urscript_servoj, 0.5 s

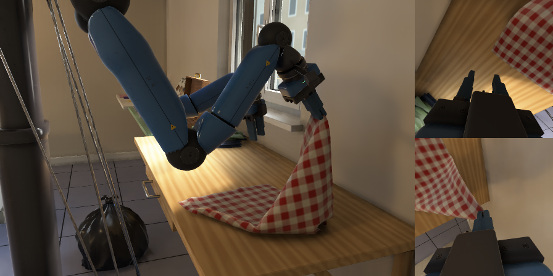R joints 6 22 126 4 -109 -93, 589 -259 1126, 63 -1 -78, 78 -1 63, 2. L joints -14 29 91 -4 -107 -48, 618 101 984, 22 2 -97, -84 -50 -20, 42. Torso joints 711. Base. Camera 42 -926 1264, 34 91 -25, 94 -34 2
servoj([0.1112, 0.3811, 2.1944, 0.0630, -1.8996, -1.6298]) # right
rq_move(249) # right
servoj([-0.2386, 0.5073, 1.5821, -0.0719, -1.8739, -0.8371]) # left
rq_move(140) # left
set_torso([0.711])
set_base([0.000, 0.000, 0.0000])

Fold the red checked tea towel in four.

servoj([0.1172, 0.3750, 2.1512, 0.0622, -1.8986, -1.6383]) # right
rq_move(255) # right
servoj([-0.2950, 0.6070, 1.1552, -0.0182, -1.7058, -0.5042]) # left
set_base([0.000, 0.000, -0.0001])
